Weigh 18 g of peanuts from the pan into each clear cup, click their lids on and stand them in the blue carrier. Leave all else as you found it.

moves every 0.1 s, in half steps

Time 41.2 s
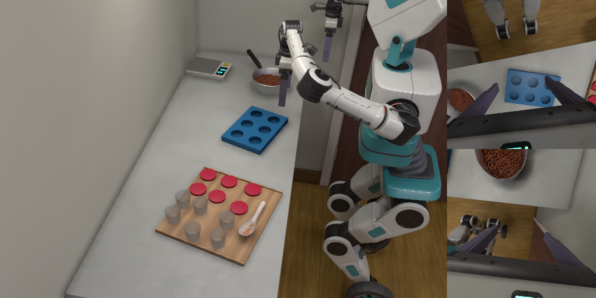C539 R614736704500600500525500597128e686684719 L557735614500600500475500403128e566679541

hold
R500496500 L500496500
R500484500e500484500 L500484500e500484500
R500468500e500468500 L500468500e500466500
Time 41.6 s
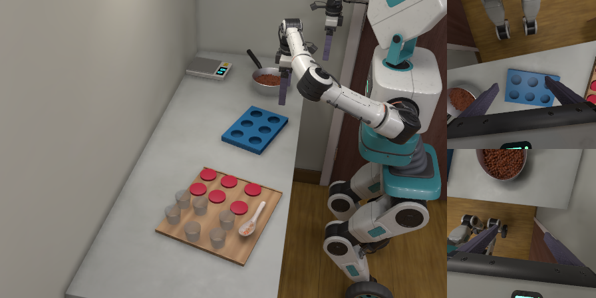C539 R614735704500600500525500597128e686682718 L557733614500600500475500403128e566677541

R500456500e500456500 L500454500e500458500
R500448500e499450498 L500448500e502454501
R500452500e499454498 L500454500e502456501
R500460500e500462500 L500460500e500462500
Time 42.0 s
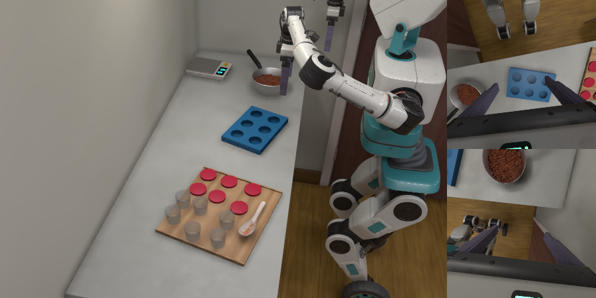C539 R614723704500600500525500597128e686672718 L557722614500600500475500403128e567667541

R500462500e500462500 L500462500e500462500
R500462500e500462500 L500462500e500462500
R500464500e500462500 L500464500e500462500
R500464500e500464500 L500464500e500462500
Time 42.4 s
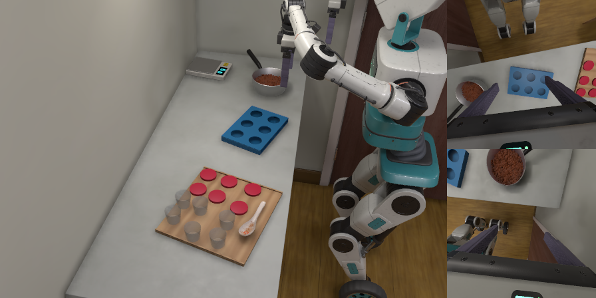C539 R614715704500600500525500597128e686664718 L557714614500600500475500403128e567659541

R500466500e501464502 L500466500e499464498
R500474500e501470504 L500474500e498466499
R500488500 L500488500e498480499
hold
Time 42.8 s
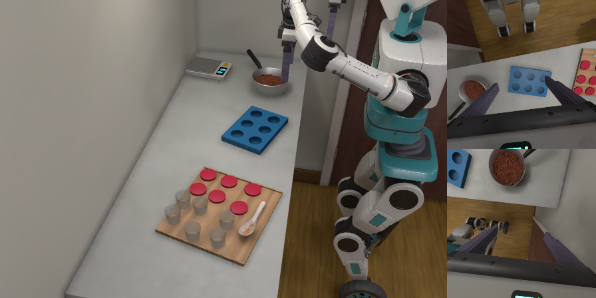C539 R614710704500600500525500597128e686657719 L557709614500600500475500403128e566652541

hold
hold
hold
L500498500
L498500501
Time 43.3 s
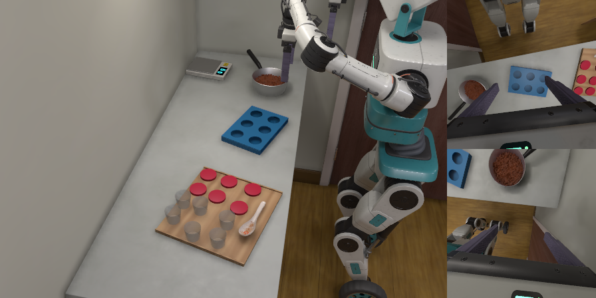C539 R614710704500600500525500597128e686658719 L557709614500600500475500403128e566652541

L495502504502500501500
L490506509507500502500
L486510515511500503500e491518490
L480514518514500504500e488524489
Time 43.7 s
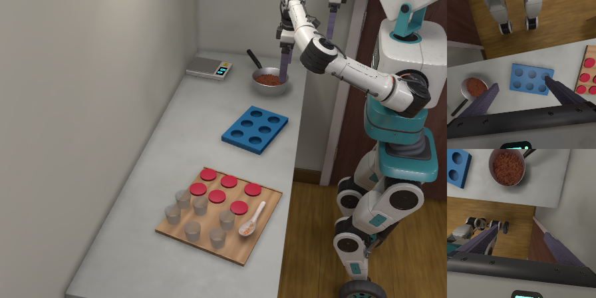C539 R614710704500600500525500597128e686658719 L555710616499600505475504403128e565654540

L474516524516500506500e488528487
L467516528521500508500e487532483
L461516532524500510500e486538479
L456514536528498511500e484544475
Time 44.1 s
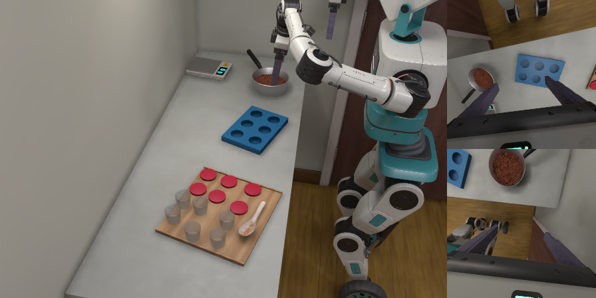C539 R614710704500600500525500597128e686658719 L548714622493598519474517405128e562661536

L450512537531498514500e485550471
L444508537534498515500e488554466
L439502534536496517500e490558465
L434496530539496520500e493562460
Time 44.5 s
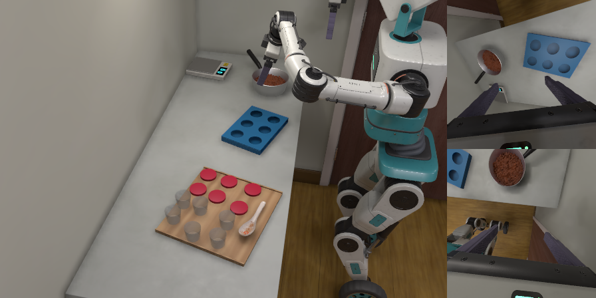C539 R614710704500600500525500597128e686658719 L536715630482589543473537411128e560673529

L428488525542496523500e497568453
Re498500501 L424480518543494527500e502572451
L423472506542492531500e508572448
L424464491542492536500e513572446
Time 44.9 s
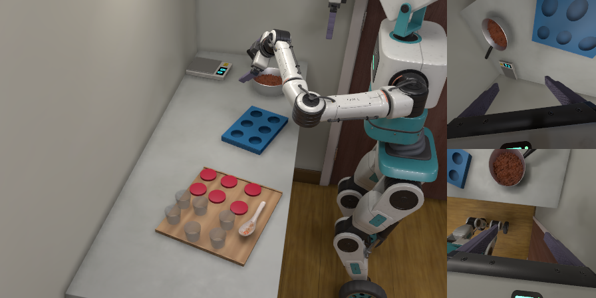C539 R614710704500600500525500597128e686658719 L522712634467569564468556423128e560688519

L426454476540492538500e521572442
L432448461538494543500e528574440
L444442445535494548500e536572437
L459440433530494554500e544566435
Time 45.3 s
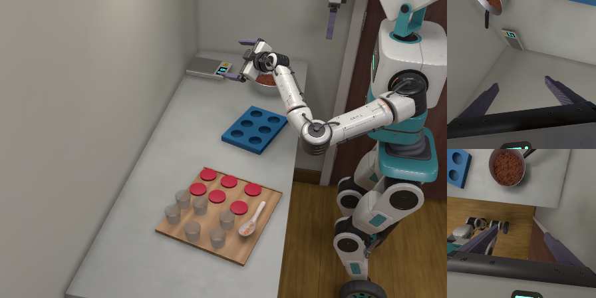C539 R614710704500600500525500597128e686658719 L505700626445529578450563441128e566704506

L480438425525496557500
L502438420520498561500
L523438420513500565500
L540434422506502571500
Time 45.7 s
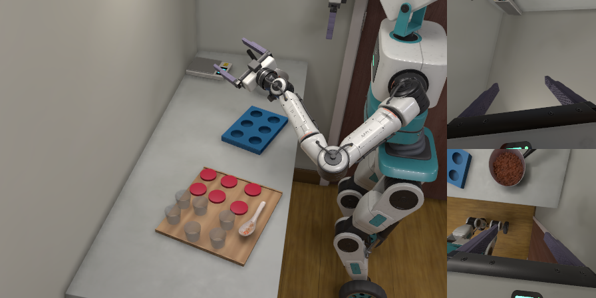C539 R614710704500600500525500597128e686658719 L505687609440491579425542448128e578715491

L545426420499498575500
L542424417495494576500
L542430417489490578500
L543446421483488576500e552526472
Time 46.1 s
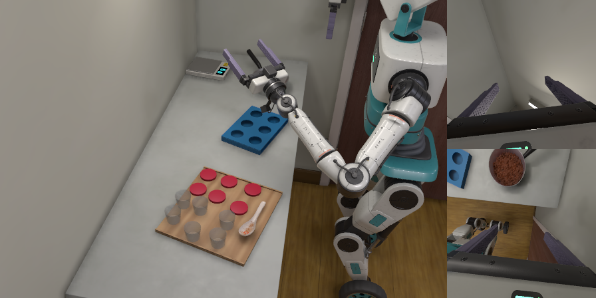C539 R614710704500600500525500597128e686658719 L515671591452463579417492445128e591721481

L548464428478486573500e551524475
L550486435471486573500e551520475
L552504443464486571500e552514477
L550524450459486566500e553508474
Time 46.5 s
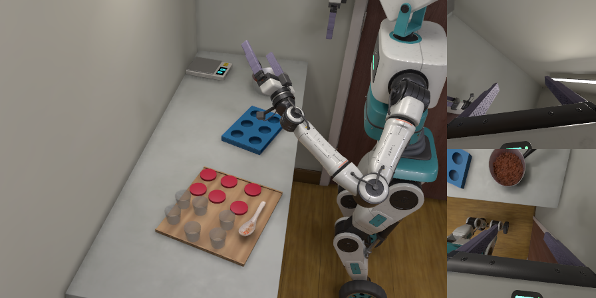C539 R614710704500600500525500597128e686658719 L525667578465458584437444446128e603724474

L545542455454486563500e551504475
L540558457447488559500e548500478
L531570456443490554500e546494478
L523580452439492549500e543488477
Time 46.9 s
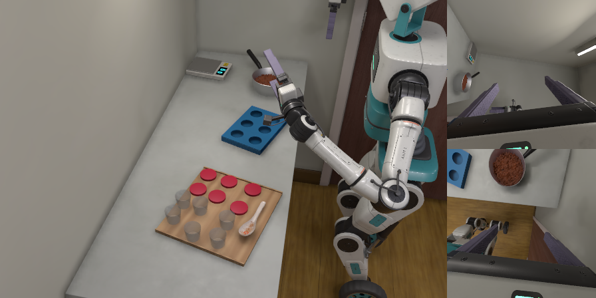C539 R614710704500600500525500597128e686658719 L535678568472479594477407472128e614724469

L518588447438494543500e539484478
L513592438436496537500e538482479
L508590429435496534500e536480479
L504586420435496527500
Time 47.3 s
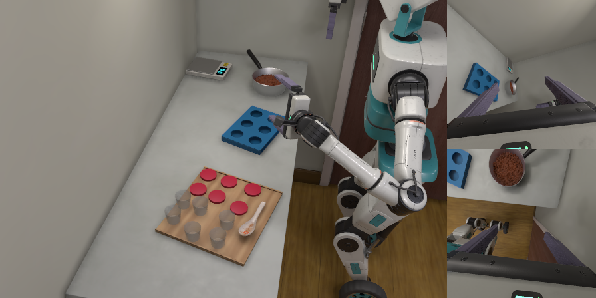C539 R614710704500600500525500597128e686658719 L540700553468521593511404526128e623720464

L503580412435498521500
L504574405437498519500e527472484
L502564399440498515500e527472484
L503552397443498511500e521472486
